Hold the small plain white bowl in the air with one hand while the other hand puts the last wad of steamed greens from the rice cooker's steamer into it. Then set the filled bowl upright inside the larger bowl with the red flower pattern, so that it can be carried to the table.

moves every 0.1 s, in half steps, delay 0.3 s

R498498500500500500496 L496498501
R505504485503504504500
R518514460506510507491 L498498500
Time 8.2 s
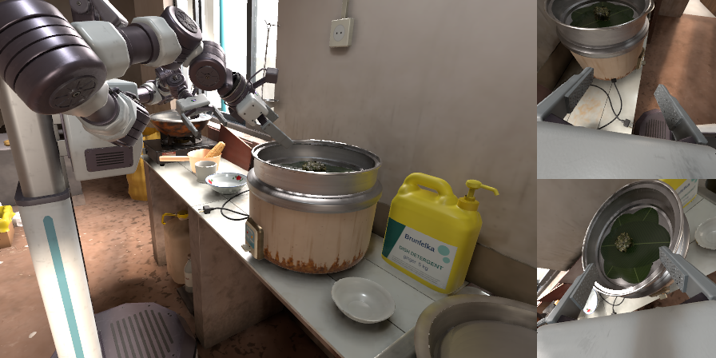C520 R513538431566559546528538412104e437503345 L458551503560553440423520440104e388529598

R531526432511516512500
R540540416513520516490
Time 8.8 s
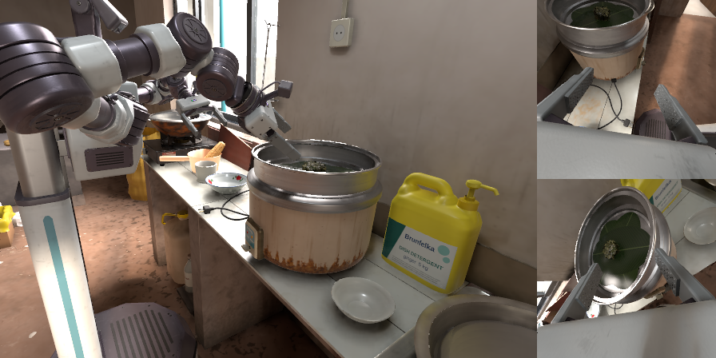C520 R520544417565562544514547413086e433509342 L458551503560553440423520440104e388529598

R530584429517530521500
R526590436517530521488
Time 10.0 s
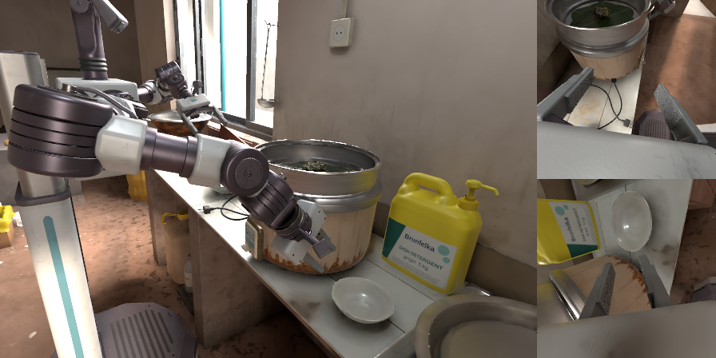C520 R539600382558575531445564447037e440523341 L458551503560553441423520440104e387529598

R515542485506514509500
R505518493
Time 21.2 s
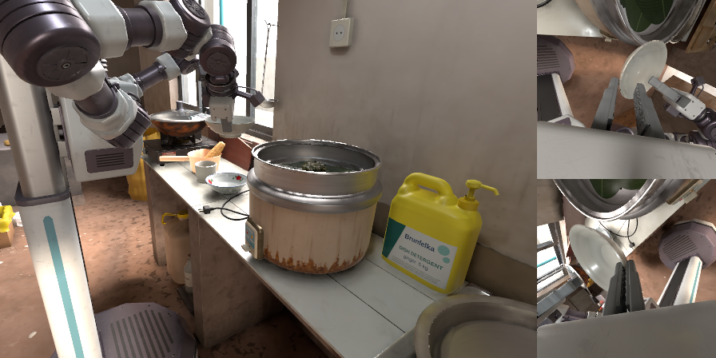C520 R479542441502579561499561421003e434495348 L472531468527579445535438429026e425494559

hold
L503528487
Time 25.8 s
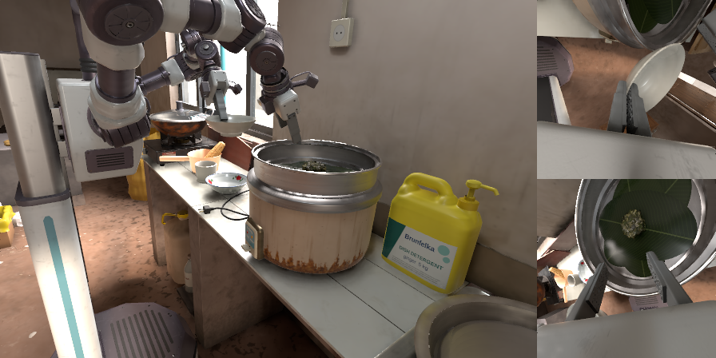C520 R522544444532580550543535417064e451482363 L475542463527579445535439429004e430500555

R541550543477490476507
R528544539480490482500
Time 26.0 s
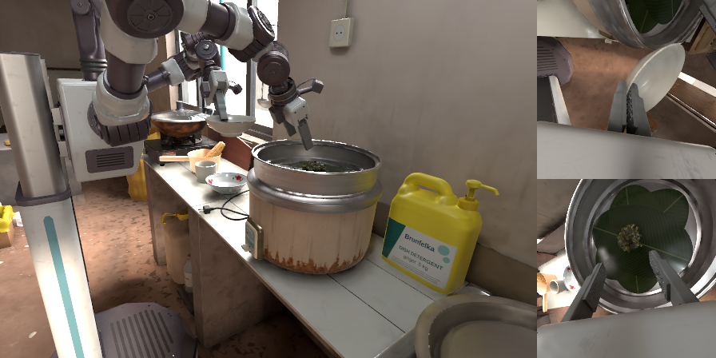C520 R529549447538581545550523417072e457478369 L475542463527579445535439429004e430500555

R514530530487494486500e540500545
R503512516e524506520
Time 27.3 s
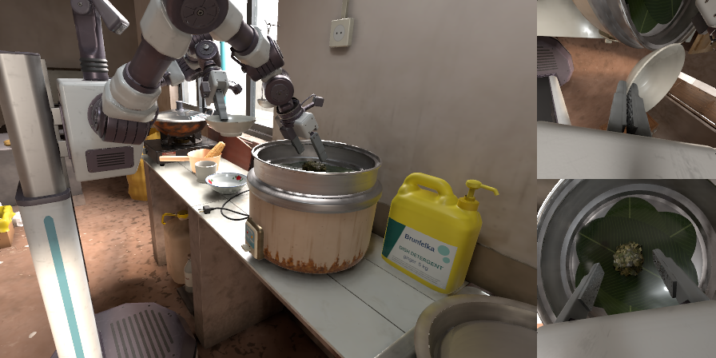C520 R538560456548581534558500419082e470475386 L475542463527579445535439429004e430500555

R505530505500500498494
R513560512500500498490
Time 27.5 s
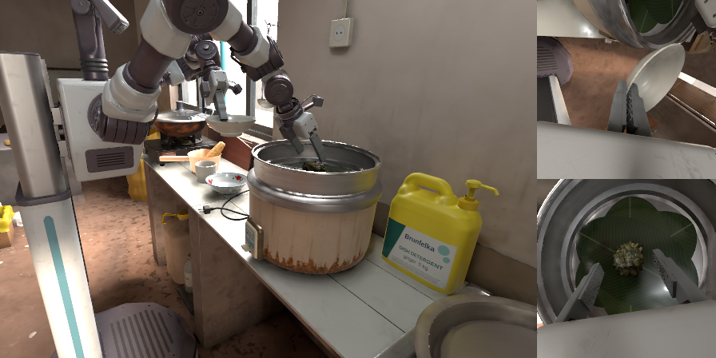C520 R538560456548581535558500419082e470475386 L475542463527579445535439429004e430500555

R517570515
R520550516
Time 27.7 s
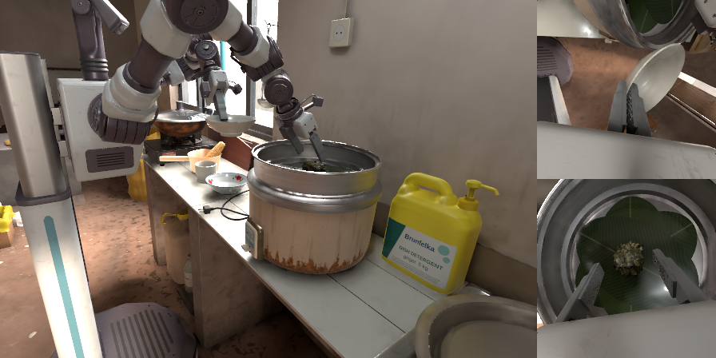C520 R538560456548581534558500419082e470475386 L475542463527579445535439429004e430500555

R510526510
hold
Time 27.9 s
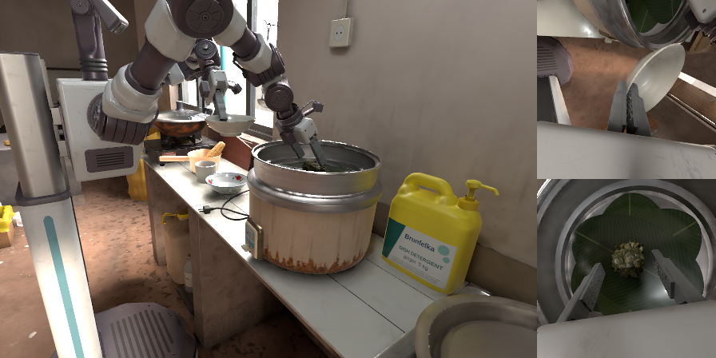C520 R539566457548581534558500419074e474477387 L474542463527579445535439429004e430500555

hold
hold
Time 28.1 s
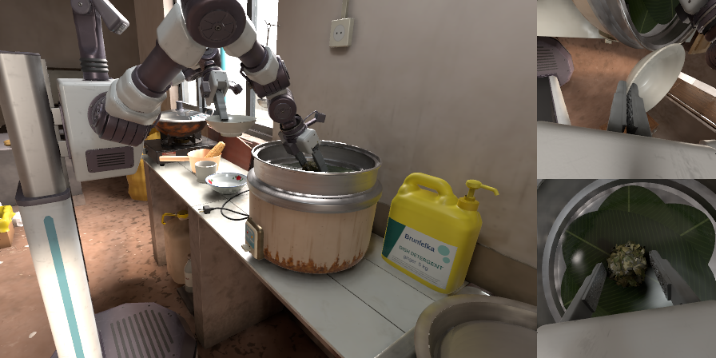C520 R542572459548581534558500419072e478480390 L475542463527579445535439429004e430500555

hold
hold
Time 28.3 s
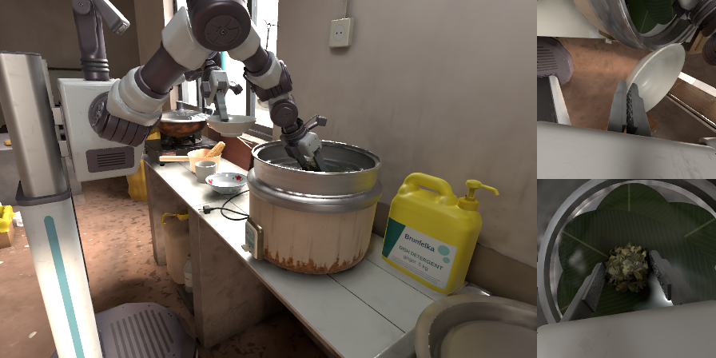C520 R542573459548581534558500419072e479480390 L475542463527579445535439429004e430500555

hold
R498496502
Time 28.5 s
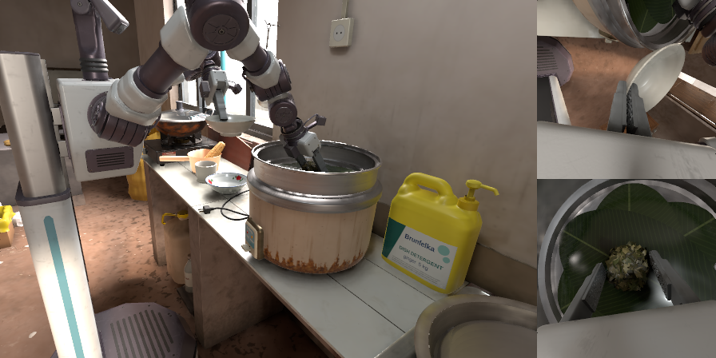C520 R542573459549580534558500419072e479480390 L474542462527579445535439429004e430500555

hold
hold
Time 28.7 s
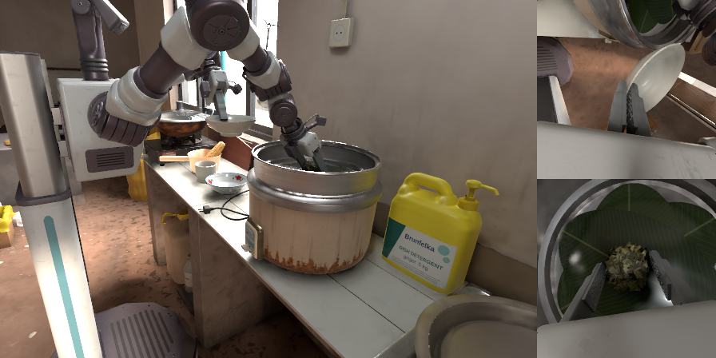C520 R542573459548580534558500419072e479480390 L475542463527579445535439429004e430500555

R498498500
hold
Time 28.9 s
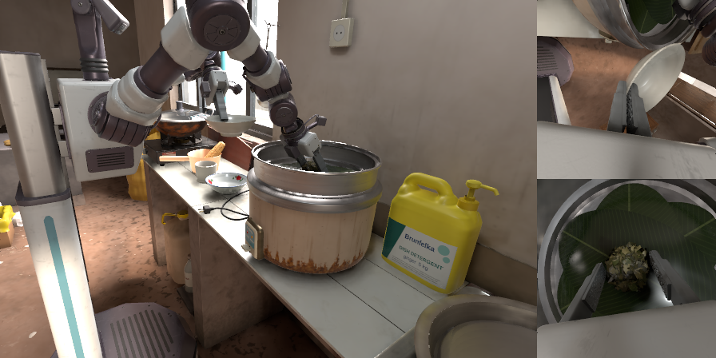C520 R542573459548580534558500419072e479480390 L475542463527579445535439429004e430500555

hold
R500502502500500500482
R503506504500500500461
R501506504 L496498501
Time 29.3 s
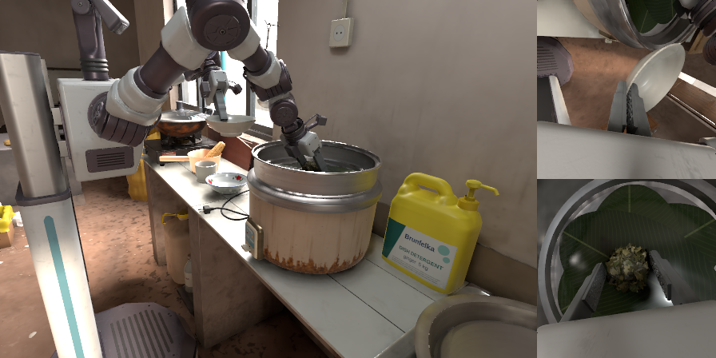C520 R543573460548580534558500419072e479480391 L475542463527579445535439429004e430500555

R498502502
hold
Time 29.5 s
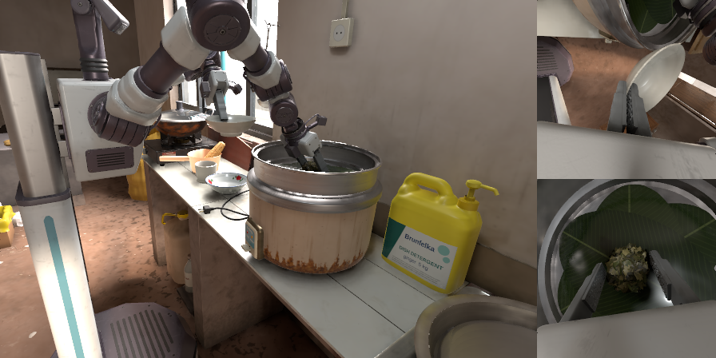C520 R543573460548580534558500419072e480480391 L475542463527579445535439429004e430500555

hold
hold
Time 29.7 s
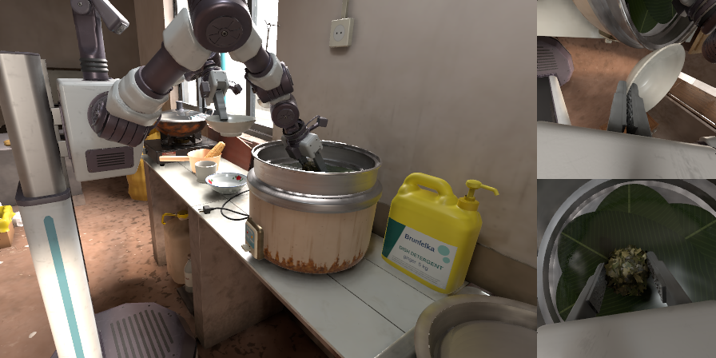C520 R543574460548580534558500419058e480481391 L475542463527579445535439429004e430500555

hold
hold
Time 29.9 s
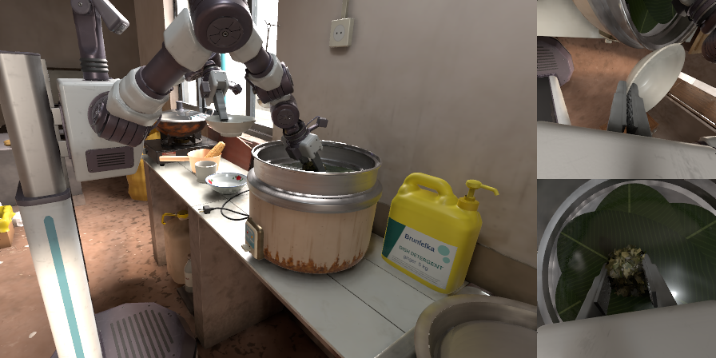C520 R543574460548581534558500419045e481481391 L475542463527579445535439429004e430500555

R496494501
R494474501
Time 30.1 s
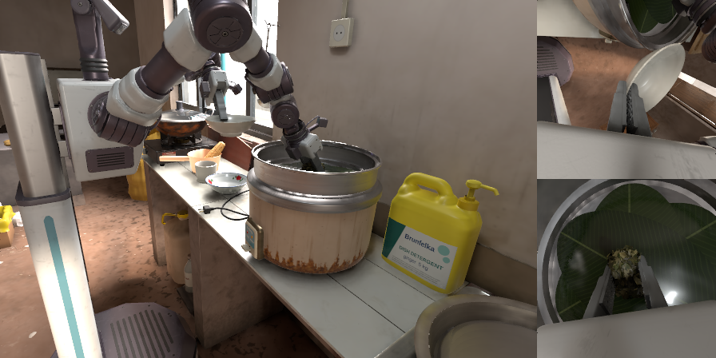C520 R543574460548580534558500419033e481481391 L474542463527579445535439429004e430500555

R491450504
R483430508e475482489
R474424511e475482489
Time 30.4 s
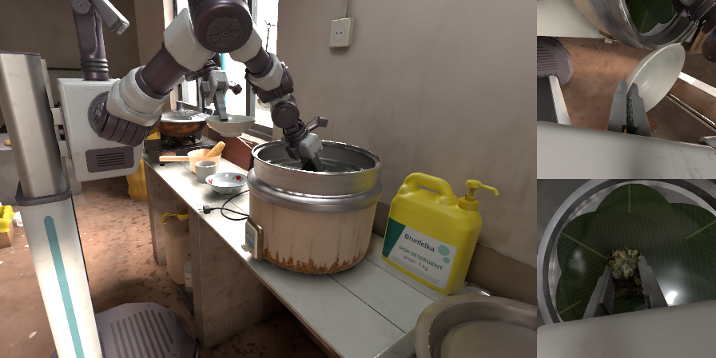C520 R543574460548581534558500419033e480481391 L475542463527579445535439429004e430500555

R468430515e474480493
R470444514e482482500
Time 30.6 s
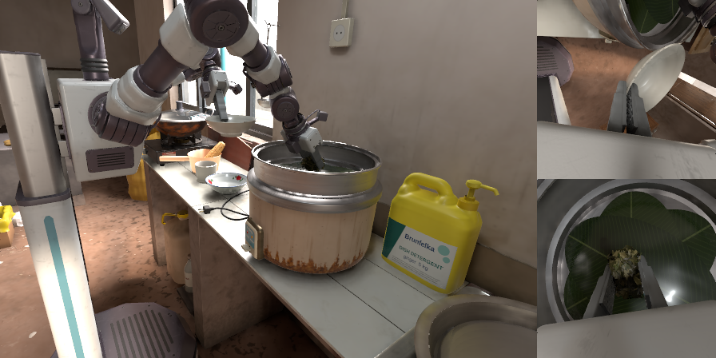C520 R543568460548580534558500419033e478479391 L475542463527579445535439429004e430500555

R480466510
hold
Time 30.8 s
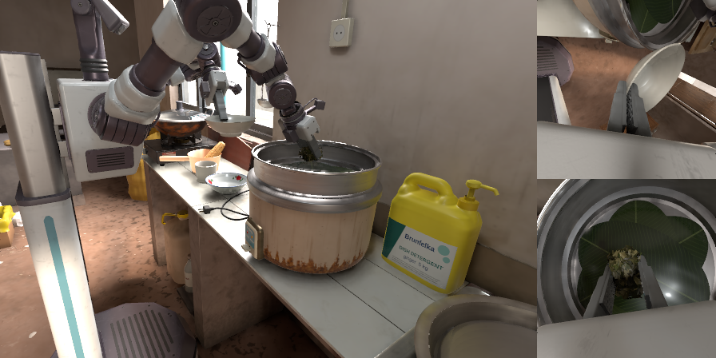C520 R540561462548580535558500419033e475477389 L474542463527579445535439429004e430500555

hold
hold
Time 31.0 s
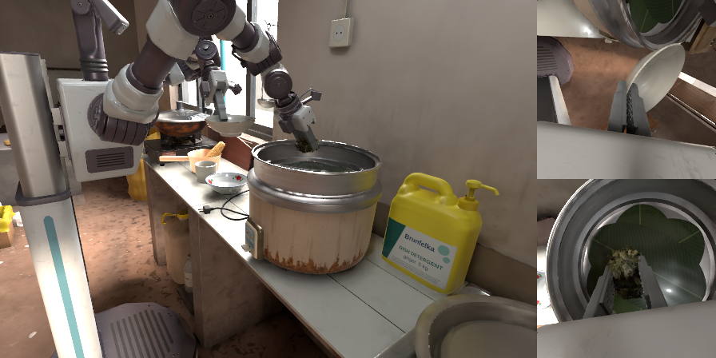C520 R537556463549580534558500419033e473475389 L474542463527579445535439429004e430500555

R475484517500488500500 L497496525500498500500
R450468535500478500500 L499498553500494498500
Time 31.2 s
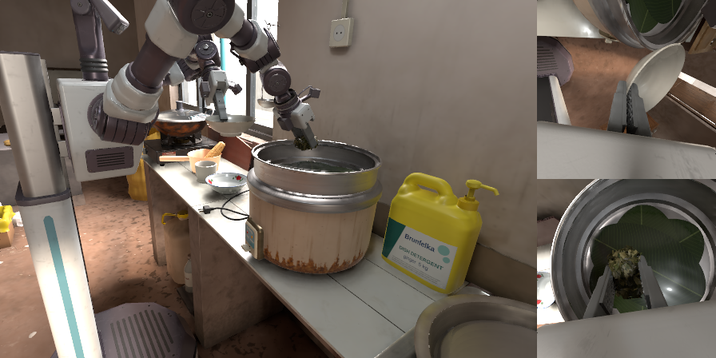C520 R537555463548580534558500419033e472474389 L474542463527579445535439429004e430500555

R424454550500468500500 L500504582498490498500
R411450555500464500500 L499514596498490498500
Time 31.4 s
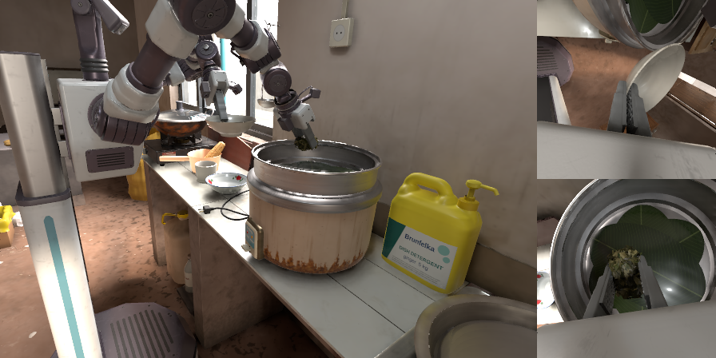C520 R537555463548581535558500419033e472474389 L475542463527579445535439429004e430500555

R403452554500460500500e489502484 L502524602500488500500
R401456553500460500500e493504485 L506532601500488500500
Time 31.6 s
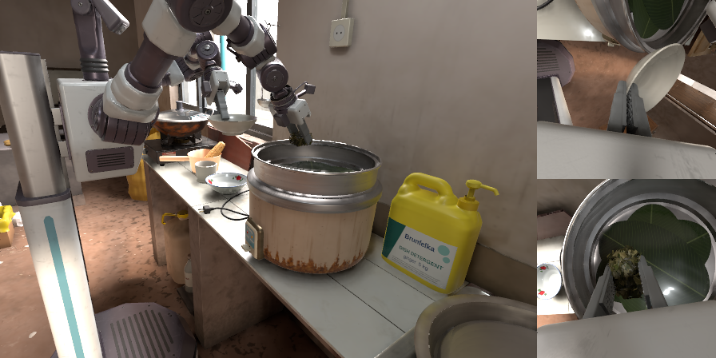C520 R531552467545581539566500425033e471473388 L475542469529579446537439430004e428500558

R398462551500460500500 L508532590500490500500
R397468554500460500500 L508528578500494500500
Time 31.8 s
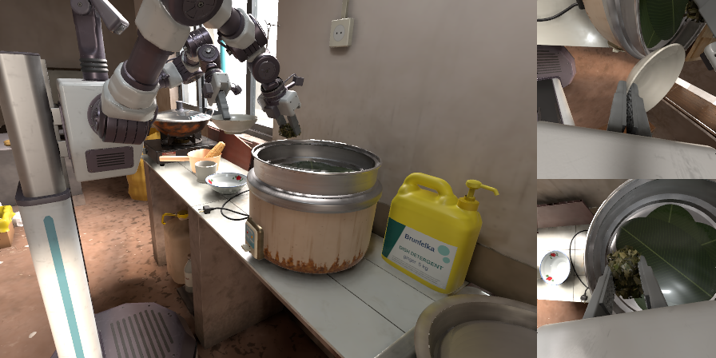C520 R523547473540580544575500433033e468471387 L475544479531579446539438432004e425503565

R395474556500458500500 L504516558
R397482556502460502500 L503508536
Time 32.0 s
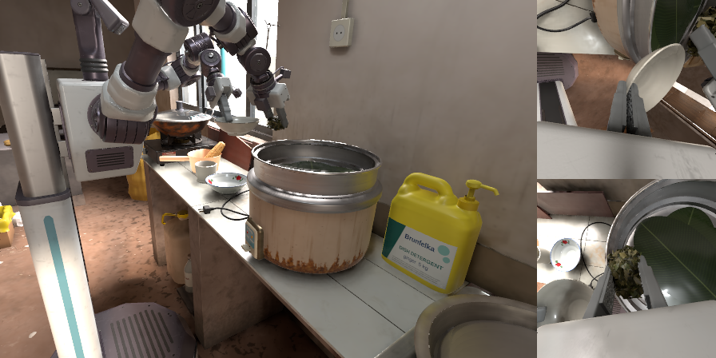C520 R513543478533580549583500444033e467472385 L476548489533579448542438433004e421507572

R407496554500464502500e511494524 L501502516
R422510547500470502500e530506529
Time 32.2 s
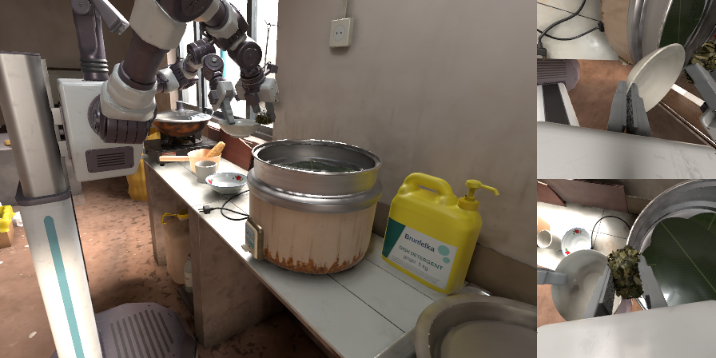C520 R503540483527580553590499456033e465470386 L477550496533579448543439434004e417510577

R453534530500480500500e540516525
R480552514
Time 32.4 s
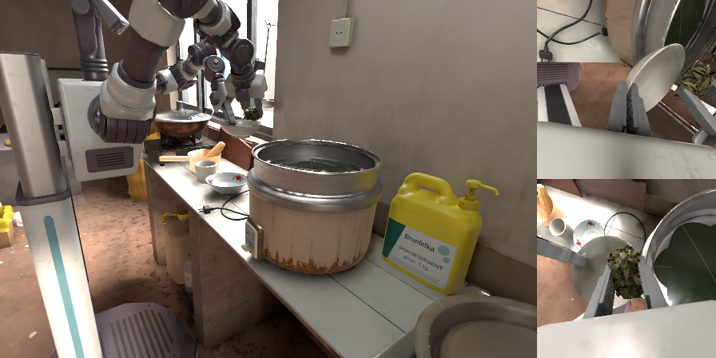C520 R493539489519580556595500469033e464469387 L478551499533579449543439434004e415511579

R495558503
R496546499
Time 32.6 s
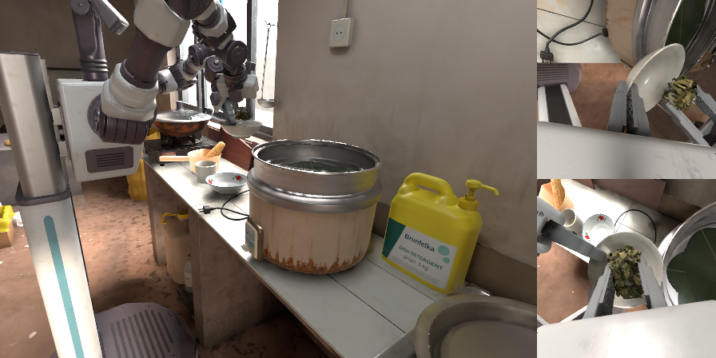C520 R486540493513581558598500478033e466469390 L478551499533579449544439434004e415511579

R496526499
hold
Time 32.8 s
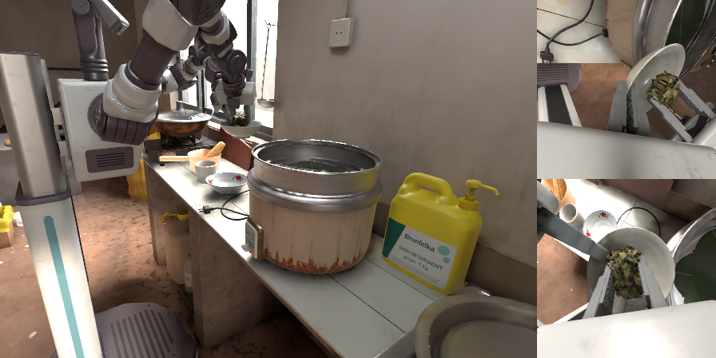C520 R485546494512581558598499480033e469471391 L478551499533579449544439434004e415511579

hold
hold
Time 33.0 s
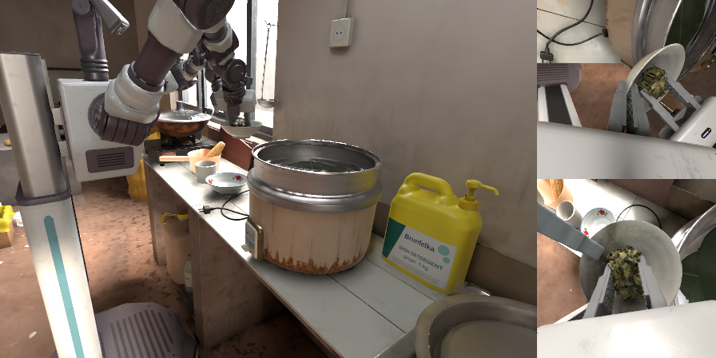C520 R485551494512581558598500480033e472472393 L478551499533579449544439434004e415511579

R498498500500500500512
hold
